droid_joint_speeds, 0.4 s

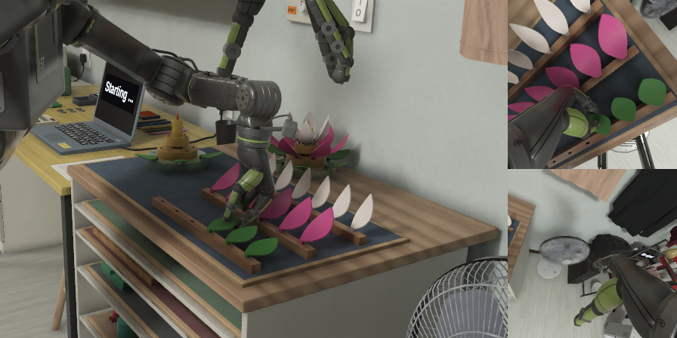R joints 80 79 -43 114 -98 93 -149, 422 -380 386, 0 -1 -100, 100 0 0, 96, tips 15 -12 123, 21 106 124, 4 106 125, -13 107 122, -28 104 102. L joints 53 27 -68 94 63 -95 89, 402 62 43, -59 -33 -73, -64 -36 68, 5, tips 15 -36 125, 24 -55 126, 6 -56 125, -10 -40 66, -22 -39 60. Torso joints 456. Base. Camera 334 -1085 493, 9 95 -29, 100 -8 4

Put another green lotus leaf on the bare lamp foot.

[0.00, 0.00, 0.00, 0.00, 0.00, 0.00, 0.00, 0.00, 0.000, 0.000, 0.000, 0.000, 0.000, 0.000, 0.000, 0.000, 0.000, 0.000, 0.000, 0.000, 0.000, 0.000, 0.000, -0.01, -0.01, 0.05, -0.13, 0.13, 0.01, -0.12, 1.00, 0.003, -0.022, -0.009, -0.004, 0.011, -0.005, 0.000, 0.010, -0.004, 0.000, 0.000, -0.005, 0.002, 0.000, -0.005, 0.000, 0.000, 0.000, 0.000]
